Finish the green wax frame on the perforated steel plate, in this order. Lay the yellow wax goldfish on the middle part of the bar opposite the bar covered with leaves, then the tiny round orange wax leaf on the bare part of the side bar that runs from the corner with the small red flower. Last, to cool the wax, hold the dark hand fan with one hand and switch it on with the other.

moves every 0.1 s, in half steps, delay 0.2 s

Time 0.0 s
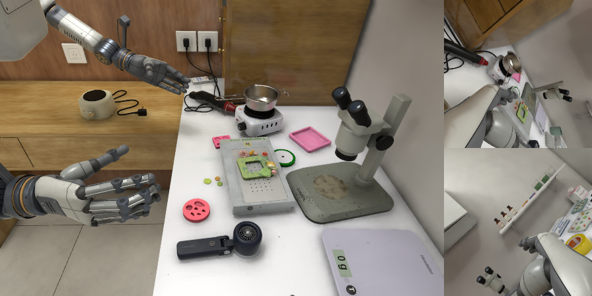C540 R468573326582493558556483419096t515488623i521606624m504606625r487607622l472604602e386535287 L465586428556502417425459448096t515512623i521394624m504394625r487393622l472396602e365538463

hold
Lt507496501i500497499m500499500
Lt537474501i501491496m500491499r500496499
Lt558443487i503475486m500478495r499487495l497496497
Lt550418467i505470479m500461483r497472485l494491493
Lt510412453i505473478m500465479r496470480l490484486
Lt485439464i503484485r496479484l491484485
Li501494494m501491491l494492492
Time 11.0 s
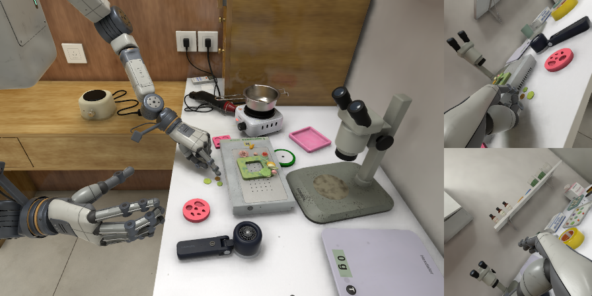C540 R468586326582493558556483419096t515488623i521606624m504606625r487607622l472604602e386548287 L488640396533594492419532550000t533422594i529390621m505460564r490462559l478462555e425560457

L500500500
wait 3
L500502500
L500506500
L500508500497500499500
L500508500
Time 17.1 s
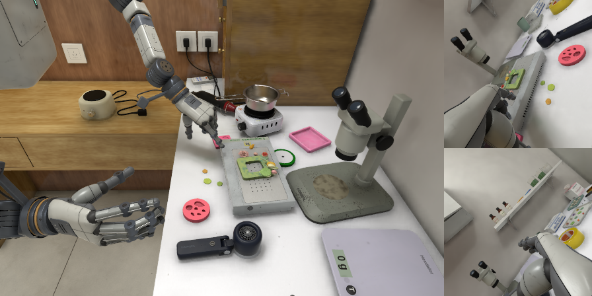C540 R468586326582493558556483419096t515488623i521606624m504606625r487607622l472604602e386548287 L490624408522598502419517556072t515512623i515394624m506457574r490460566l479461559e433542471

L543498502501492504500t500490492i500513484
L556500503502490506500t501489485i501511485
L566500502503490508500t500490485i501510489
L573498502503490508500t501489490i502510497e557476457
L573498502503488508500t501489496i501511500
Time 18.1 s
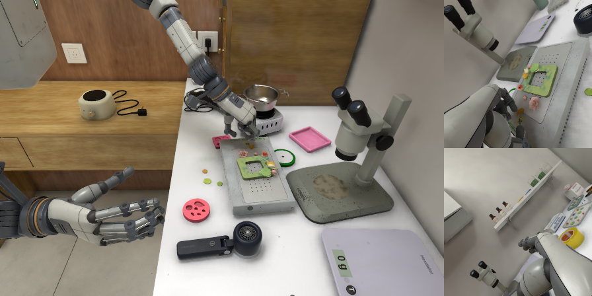C540 R468586326582493558556483419096t515488623i521606624m504606625r487607622l472604602e386548287 L518624410510599509410505544015t517474607i517432608m506457574r490460566l479461559e453534453

L513516500t500497500i500502500m500499500l500500501
L503512501t501489496i502511495m500500497r500500498l500500498
Lt501498499i501503499m500500499r500501500l500500499
Lt500501501i499496502m500500501r500500501
L500500500t500504502l500500501
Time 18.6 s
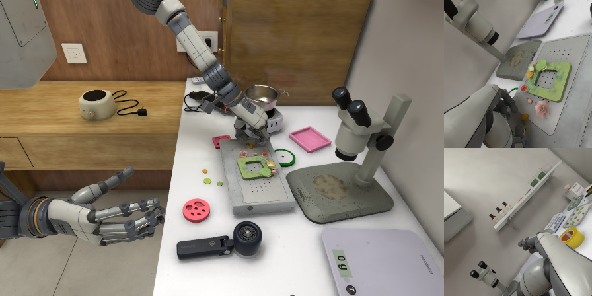C540 R468586326582493558556483419096t515488623i521606624m504606625r487607622l472604602e386548287 L524628410508599510409503542008t517471605i518438606m506456573r490459565l479461560e457535444

Li499496501
L499502498500504500500
L501504496500510500500
L500506494500512500500
L500506494500512500500e499504492
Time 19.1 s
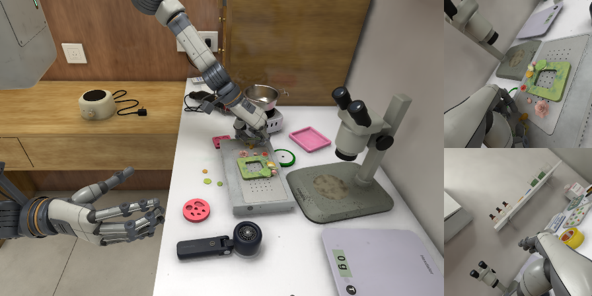C540 R468586326582493558556483419096t515488623i521606624m504606625r487607622l472604602e386548287 L524628410508599510409503542011t517472606i517434608m506456574r490459566l478461560e456535444

L500506494500512500500
L501506496499512498500
L501506497
L500508500500502500500
L499510498
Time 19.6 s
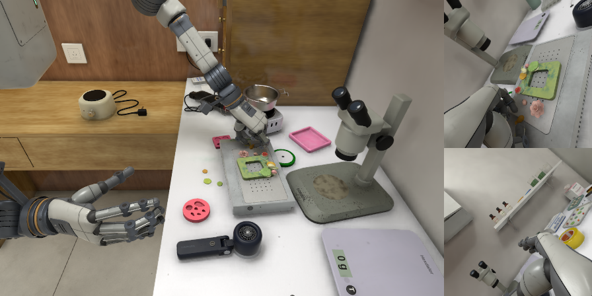C540 R468586326582493558556483419096t515488623i521606624m504606625r487607622l472604602e386548287 L524630408510599508415504553011t517472606i517434608m506456574r490459566l478461560e457535441

L502508499
L500510500
L500510500
L498510501
L498500501t500500501
